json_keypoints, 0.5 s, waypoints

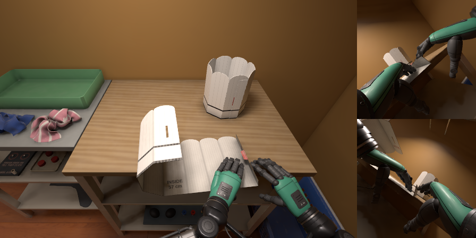R 423 -261 785, 71 39 -59, 52 28 81, 96, tips 15 -12 123, 20 107 124, 4 106 126, -13 107 122, -28 105 102. L 431 -184 772, 59 -35 -73, -63 37 -68, 96, tips 15 12 123, 21 -104 125, 4 -107 125, -13 -107 121, -28 -104 102. Base. Head 0 36. Camera 133 0 1318, 74 0 -67, 0 -100 0
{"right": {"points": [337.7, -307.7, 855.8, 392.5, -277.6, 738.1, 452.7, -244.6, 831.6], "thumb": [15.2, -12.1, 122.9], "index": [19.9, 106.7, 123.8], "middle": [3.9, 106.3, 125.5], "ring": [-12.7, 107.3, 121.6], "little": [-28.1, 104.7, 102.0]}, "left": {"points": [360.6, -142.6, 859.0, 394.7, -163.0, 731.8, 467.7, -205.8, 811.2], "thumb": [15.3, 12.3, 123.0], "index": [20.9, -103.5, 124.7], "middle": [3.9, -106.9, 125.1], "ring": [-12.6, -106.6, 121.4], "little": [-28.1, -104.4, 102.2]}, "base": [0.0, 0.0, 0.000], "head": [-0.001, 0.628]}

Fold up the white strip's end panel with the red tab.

{"right": {"points": [324.7, -331.5, 848.8, 378.5, -301.6, 730.6, 439.2, -268.0, 823.6], "thumb": [15.2, -12.2, 122.9], "index": [22.7, 107.8, 123.4], "middle": [3.8, 106.2, 125.6], "ring": [-12.7, 107.2, 121.6], "little": [-28.4, 105.0, 101.8]}, "left": {"points": [363.9, -143.1, 854.8, 398.5, -163.1, 729.7, 467.1, -203.2, 800.3], "thumb": [14.8, 12.6, 122.8], "index": [20.9, -90.7, 127.5], "middle": [3.9, -104.9, 126.1], "ring": [-12.5, -106.3, 121.0]}, "base": [0.1, -0.1, 0.000]}
